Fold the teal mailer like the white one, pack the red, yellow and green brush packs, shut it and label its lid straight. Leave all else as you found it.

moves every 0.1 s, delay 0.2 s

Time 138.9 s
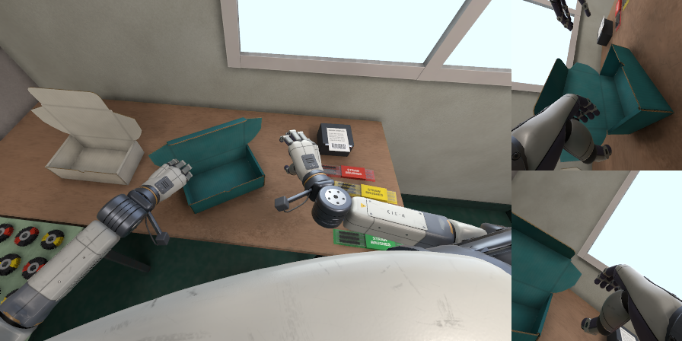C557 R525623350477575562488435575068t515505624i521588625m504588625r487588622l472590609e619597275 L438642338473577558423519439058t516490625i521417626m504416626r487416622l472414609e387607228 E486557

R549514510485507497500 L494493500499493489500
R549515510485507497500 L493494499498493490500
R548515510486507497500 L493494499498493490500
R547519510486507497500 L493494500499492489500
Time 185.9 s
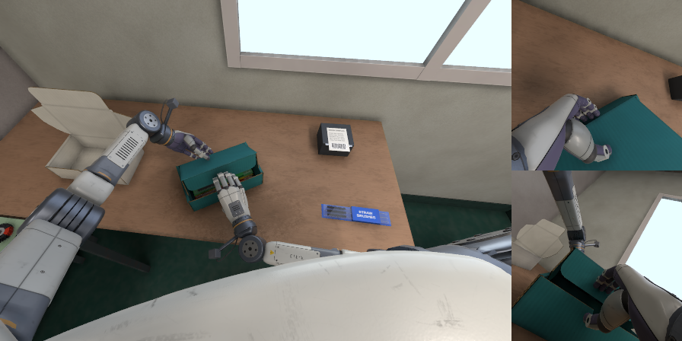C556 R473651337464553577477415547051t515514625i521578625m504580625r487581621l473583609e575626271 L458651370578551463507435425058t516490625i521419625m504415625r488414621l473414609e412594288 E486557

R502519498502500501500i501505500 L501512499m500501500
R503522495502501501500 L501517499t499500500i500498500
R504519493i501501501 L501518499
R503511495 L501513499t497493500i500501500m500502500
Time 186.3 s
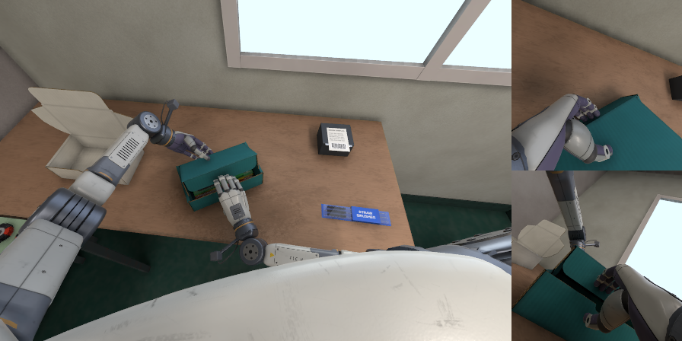C556 R473655336463551578477414546053t515514625i521583625m504580625r487581621l473583609e574626272 L458653370578551463507435425060t517492625i521419625m504416625r488415621l473419609e413594289 E486557

Ri500500501 Lt497489500i500502500r500501500
Lt496487500i500503500
Ri500501500
Ri500501499 Li500501500
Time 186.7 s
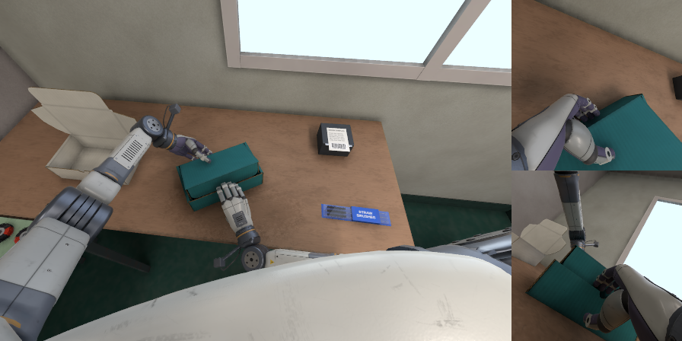C556 R475660333463550578478413545052t515514625i521581626m504580625r487581621l473583609e574627270 L458656370578550463507435425064t519497625i521419625m505416625r488415621l473419609e416594290 E486557

R500499501
R504495494
R507491487499500500500i500503500
R506487489495500498500
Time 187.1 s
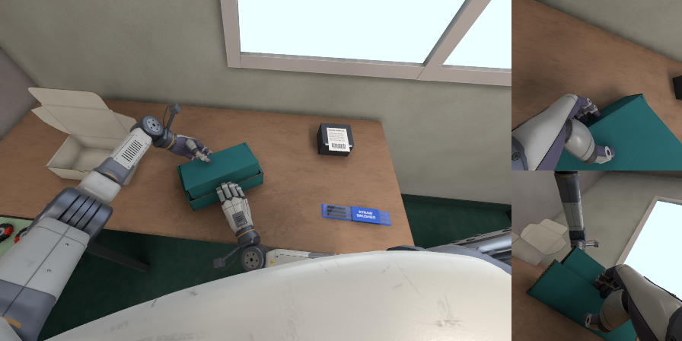C556 R475660333463550578478413545051t515514625i521579625m504580625r487581621l473583609e574627270 L458656370578550463507435425062t519495625i521420625m505416625r488415621l473419609e416594290 E486557

R503484495490501495500i500499500
R501480500486501494500 Lt496490500
R499480501485500493500e506499494
R499479502485500493500
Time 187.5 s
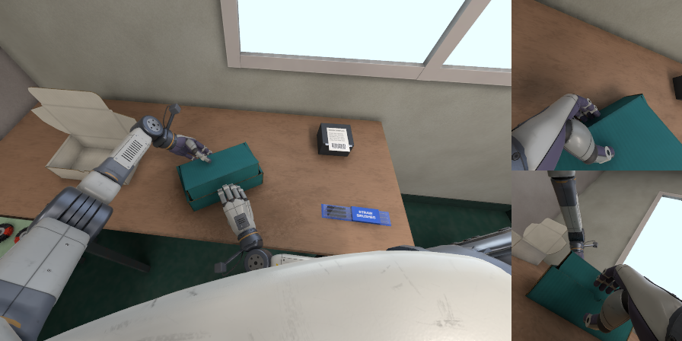C556 R477656329465557574475418551052t515514625i521582625m504580625r487581621l473583609e579626266 L458656370578550463507435425061t519495625i521420625m505416625r488415621l473419609e416594290 E486557

R498480503485500493500
R497482505487500494500
R495484509490500495500
R493488515494499497500
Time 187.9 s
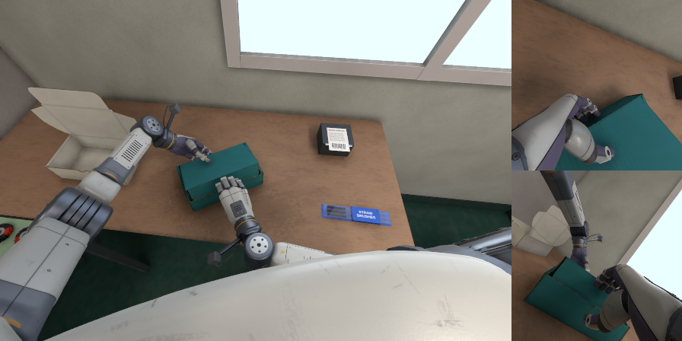C556 R477648329472575560468434568052t515514625i521580625m504581625r487581621l473583609e580626265 L458656370578550463507435425061t519495625i521420625m505416625r488415621l473419609e416594290 E486557

R492491519
R494495513
hold
hold
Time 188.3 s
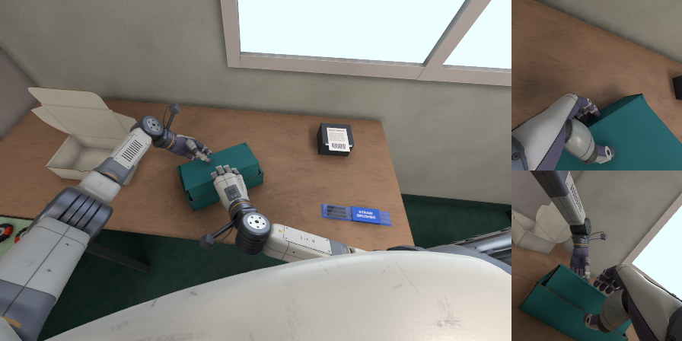C556 R474642334475582552464443574052t515514625i521580625m504581625r487581621l473583609e576626270 L458656370578550463507435425061t519495625i521420625m505416625r488415621l473419609e416594290 E486557

hold
hold
R500501501
hold
R501500501
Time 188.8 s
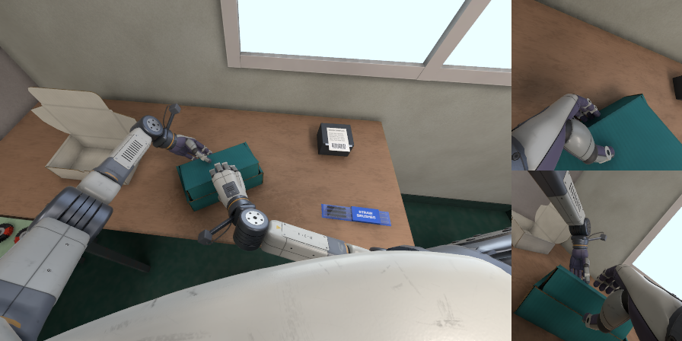C556 R474642335475582552465442574052t515514625i521580625m504581625r487581621l473583609e575626271 L458656370578550463507435425061t519494625i521420625m505416625r488415621l473419609e416594290 E486557

hold
hold
hold
R498506505500501500500
R496511508
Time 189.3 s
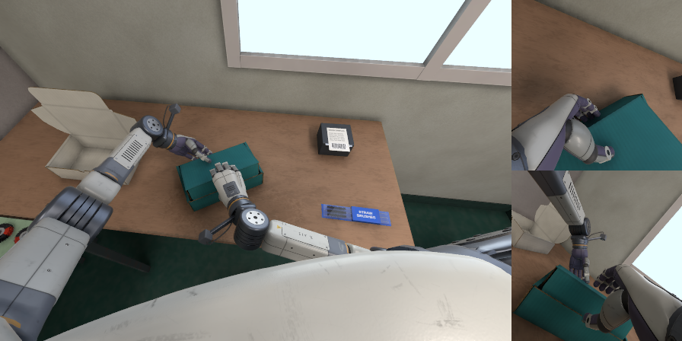C556 R474642335475582552465442574052t515514625i521580625m504581625r487581621l473583609e575626271 L458656370578550463507435425061t519494625i521420625m505416625r488415621l473419609e416594290 E486557

R496512507501501500500
R498512504502500501500e499500500
R500512500503500502500e502500498
R502511498503500502500 Lt497492500i500499500
